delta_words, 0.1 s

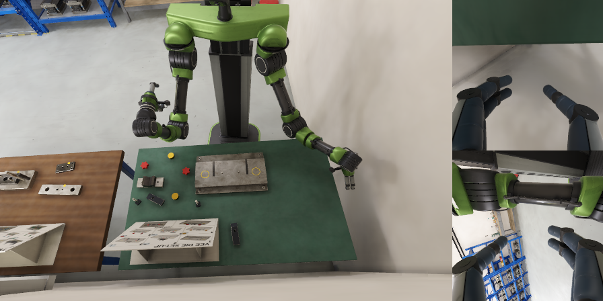R -364 768 721, 0 54 84, 0 84 -54, 65, tips 0 -42 145, 12 41 146, -12 41 146. L 578 1141 405, 30 88 -37, 18 33 93, 50, tips 0 34 145, 12 -33 147, -12 -33 147. Base. Camera 1997, -5 88 47, 100 6 0

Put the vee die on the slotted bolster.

R left 8 down 16 near 18 tipaway 4 ccw 11 tipright 5 open 1t500499500i500500500m500500500 L right 0 tipaway 0 open 1t500500500i500500501m500500501
